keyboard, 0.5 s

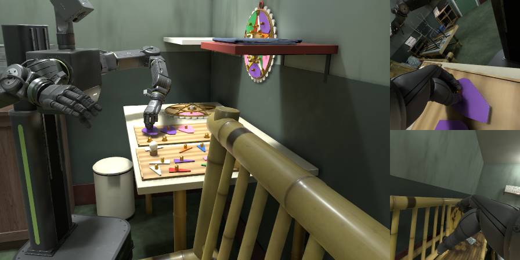R -224 179 691, 72 69 -8, 45 -54 -71, 81, tips 13 -10 103, 18 89 104, 3 90 105, -11 90 102, -24 88 86. L -193 397 1370, 0 100 0, 34 0 94, 6, tips 12 -28 105, 21 -46 106, 5 -47 106, -8 -34 55, -18 -33 50. Base. Camera 437, 0 29 96, 100 -1 0

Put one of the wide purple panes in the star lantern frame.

L> d16 r13 w89 q38 x6 thumb 0 -1 0 middle 0 1 0 ring 0 0 -3 little 0 0 -2
